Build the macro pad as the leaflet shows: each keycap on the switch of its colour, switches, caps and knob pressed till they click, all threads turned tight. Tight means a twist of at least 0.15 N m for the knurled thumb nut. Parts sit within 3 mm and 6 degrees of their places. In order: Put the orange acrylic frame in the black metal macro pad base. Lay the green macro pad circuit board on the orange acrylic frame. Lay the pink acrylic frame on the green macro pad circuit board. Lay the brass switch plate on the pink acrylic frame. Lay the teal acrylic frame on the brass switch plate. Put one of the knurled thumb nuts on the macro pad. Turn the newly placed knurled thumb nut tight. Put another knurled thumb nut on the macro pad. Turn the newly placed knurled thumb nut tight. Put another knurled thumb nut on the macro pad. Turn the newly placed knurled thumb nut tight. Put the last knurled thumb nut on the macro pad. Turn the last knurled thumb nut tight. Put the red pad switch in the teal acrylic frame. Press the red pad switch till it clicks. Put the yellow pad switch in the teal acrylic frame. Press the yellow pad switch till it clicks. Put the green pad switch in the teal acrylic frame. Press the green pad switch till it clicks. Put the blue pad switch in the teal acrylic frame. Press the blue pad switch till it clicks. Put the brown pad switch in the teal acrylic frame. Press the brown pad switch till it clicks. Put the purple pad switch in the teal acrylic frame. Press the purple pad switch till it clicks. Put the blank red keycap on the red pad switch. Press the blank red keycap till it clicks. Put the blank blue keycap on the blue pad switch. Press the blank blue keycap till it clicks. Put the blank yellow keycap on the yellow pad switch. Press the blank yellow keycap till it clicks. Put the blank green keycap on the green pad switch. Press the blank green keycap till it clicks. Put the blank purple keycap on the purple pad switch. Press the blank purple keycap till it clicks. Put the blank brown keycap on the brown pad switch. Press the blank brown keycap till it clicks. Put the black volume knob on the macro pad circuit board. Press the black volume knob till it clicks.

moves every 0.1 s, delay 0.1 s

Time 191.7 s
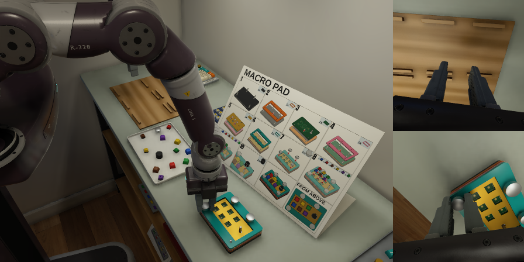C539 R507660372500600500599500490021e477540365 L438641522500600500459500591036e419522494

R499499499499557499500
R499499499500558499500
R499499499500554500500
R499499499500534500500
hold
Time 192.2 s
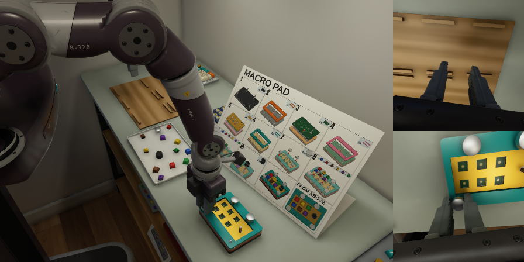C539 R507660372500600500551500414021e477540364 L438641522500600500459500591036e419522494

R499499499500502500500
hold
hold
R499499499500476500510
R499499499500452500507
R500499499501443500500
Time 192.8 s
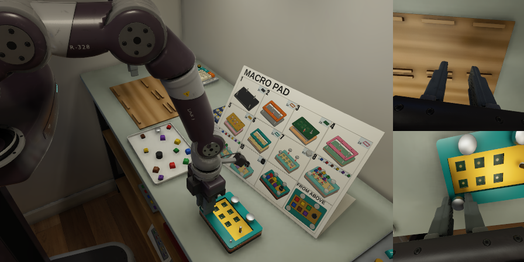C539 R507660371500600500569500427031e477540365 L438641522500600500459500591036e419522494

R500499499501443500500
R499499499501443500500
R499499499500443500500
R499500499500443500500
R499500499501443500500
